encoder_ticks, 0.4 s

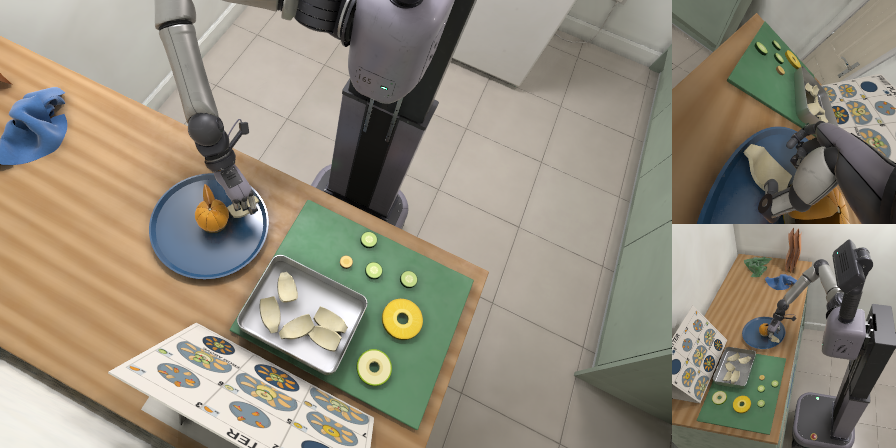R joints 116 69 30 118 -73 -21 -37, 402 -172 43, 0 0 -100, 47 88 1, 31, tips 12 9 91, 13 69 92, 5 36 62, -8 34 55. Torso joints 829. Base. Camera 800 160 1016, -42 -11 -90, -44 89 10
3373,2833,2391,3389,1222,1814,1629,31,12,9,91,13,69,92,5,36,62,-8,34,55,829,0,0,2048

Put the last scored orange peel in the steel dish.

3365,2834,2397,3385,1221,1813,1627,31,12,9,91,13,69,92,5,37,62,-8,34,55,829,0,0,2048
